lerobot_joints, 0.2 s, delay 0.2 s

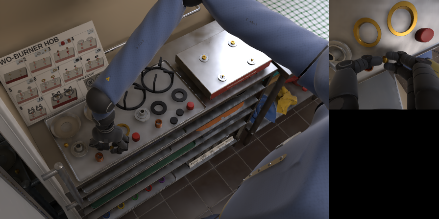R joints 97 -1 -121 97 -58 3 -38, 646 175 34, 0 0 -100, -71 -70 0, 3, tips 0 -15 158, 15 12 160, -15 10 159. Torso joints 835. Base. Camera 143 457 1229, 34 -40 -85, -71 -70 4
{"j1.pos": 96.9, "j2.pos": -1.3, "j3.pos": -121.5, "j4.pos": 96.8, "j5.pos": -57.8, "j6.pos": 3.0, "j7.pos": -37.7, "grip.pos": 2, "thumb_x.pos": 0.0, "thumb_y.pos": -14.9, "thumb_z.pos": 158.1, "index_x.pos": 15.2, "index_y.pos": 12.4, "index_z.pos": 159.8, "middle_x.pos": -15.2, "middle_y.pos": 9.6, "middle_z.pos": 159.2, "t1.pos": 834.9, "forward.pos": 0.0, "left.pos": 0.0, "turn_left.pos": 0.0}

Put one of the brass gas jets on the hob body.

{"j1.pos": 99.4, "j2.pos": 1.2, "j3.pos": -122.0, "j4.pos": 100.3, "j5.pos": -57.1, "j6.pos": 3.6, "j7.pos": -40.3, "grip.pos": 1, "thumb_x.pos": 0.0, "thumb_y.pos": -13.1, "thumb_z.pos": 157.5, "index_x.pos": 15.2, "index_y.pos": 10.9, "index_z.pos": 158.9, "middle_x.pos": -15.2, "middle_y.pos": 9.5, "middle_z.pos": 159.0, "t1.pos": 834.3, "forward.pos": 0.0, "left.pos": 0.1, "turn_left.pos": 0.0}
